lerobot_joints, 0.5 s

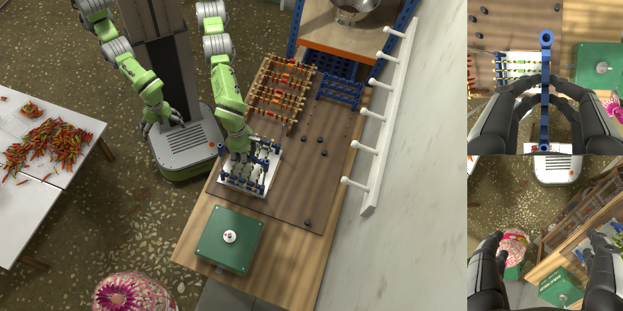R joints -11 -30 90 58 105 164 26, 441 -128 255, 0 0 -100, 0 100 0, 126, tips 18 -74 147, 18 74 147, -18 74 147, -18 -74 147. L joints -13 42 39 29 122 130 -81, 687 100 302, 14 15 -98, 72 -70 0, 6, tips 18 11 146, 18 -11 146, -18 -11 146, -18 11 146. Torso joints 808. Base. Camera 1180 -143 1373, -42 17 -89, 38 92 -1
{"right_j1.pos": -11.1, "right_j2.pos": -30.3, "right_j3.pos": 90.1, "right_j4.pos": 58.3, "right_j5.pos": 105.3, "right_j6.pos": 164.4, "right_j7.pos": 26.5, "right_grip.pos": 100, "right_thumb_x.pos": 18.4, "right_thumb_y.pos": -73.8, "right_thumb_z.pos": 146.7, "right_index_x.pos": 18.4, "right_index_y.pos": 73.6, "right_index_z.pos": 146.7, "right_middle_x.pos": -18.4, "right_middle_y.pos": 73.6, "right_middle_z.pos": 146.7, "right_ring_x.pos": -18.4, "right_ring_y.pos": -73.7, "right_ring_z.pos": 146.7, "left_j1.pos": -13.4, "left_j2.pos": 42.1, "left_j3.pos": 39.1, "left_j4.pos": 28.9, "left_j5.pos": 122.0, "left_j6.pos": 130.4, "left_j7.pos": -81.3, "left_grip.pos": 5, "left_thumb_x.pos": 18.2, "left_thumb_y.pos": 10.9, "left_thumb_z.pos": 146.4, "left_index_x.pos": 18.4, "left_index_y.pos": -11.2, "left_index_z.pos": 146.3, "left_middle_x.pos": -18.4, "left_middle_y.pos": -11.1, "left_middle_z.pos": 145.9, "left_ring_x.pos": -18.4, "left_ring_y.pos": 11.0, "left_ring_z.pos": 145.9, "t1.pos": 807.6, "forward.pos": 0.0, "left.pos": 0.0, "turn_left.pos": 0.0}

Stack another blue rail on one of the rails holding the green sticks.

{"right_j1.pos": -11.2, "right_j2.pos": -30.2, "right_j3.pos": 90.1, "right_j4.pos": 58.3, "right_j5.pos": 105.3, "right_j6.pos": 164.4, "right_j7.pos": 26.5, "right_grip.pos": 100, "right_thumb_x.pos": 18.4, "right_thumb_y.pos": -73.8, "right_thumb_z.pos": 146.7, "right_index_x.pos": 18.4, "right_index_y.pos": 73.6, "right_index_z.pos": 146.7, "right_middle_x.pos": -18.4, "right_middle_y.pos": 73.6, "right_middle_z.pos": 146.7, "right_ring_x.pos": -18.4, "right_ring_y.pos": -73.6, "right_ring_z.pos": 146.7, "left_j1.pos": -13.4, "left_j2.pos": 40.7, "left_j3.pos": 36.5, "left_j4.pos": 30.9, "left_j5.pos": 124.3, "left_j6.pos": 127.1, "left_j7.pos": -78.8, "left_grip.pos": 0, "left_thumb_x.pos": 18.2, "left_thumb_y.pos": -6.5, "left_thumb_z.pos": 137.9, "left_index_x.pos": 18.4, "left_index_y.pos": 14.2, "left_index_z.pos": 132.8, "left_middle_x.pos": -18.4, "left_middle_y.pos": 13.2, "left_middle_z.pos": 133.3, "left_ring_x.pos": -18.4, "left_ring_y.pos": -13.4, "left_ring_z.pos": 133.3, "t1.pos": 807.6, "forward.pos": 0.0, "left.pos": -0.2, "turn_left.pos": 0.0}
